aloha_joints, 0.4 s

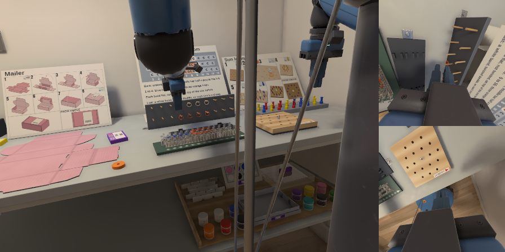R joints -5 -2 119 -1 -109 5, 434 -187 163, 14 0 -99, 0 -100 0, 2. L joints 3 6 94 -1 -75 101, 568 247 100, 42 5 -91, 88 22 42, 11. Torso joints 755. Base. Camera -223 172 250, 96 5 -28, 2 -100 -8
[0.054, 0.108, 1.642, -0.025, -1.316, 1.754, 0.12, -0.090, -0.036, 2.071, -0.015, -1.895, 0.081, 0.02, 0.755, 0.000, 0.000, 0.000]

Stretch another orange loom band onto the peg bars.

[0.053, 0.146, 1.508, -0.045, -1.213, 1.829, 0.12, -0.090, -0.036, 2.072, -0.015, -1.895, 0.081, 0.06, 0.755, 0.000, 0.000, 0.000]
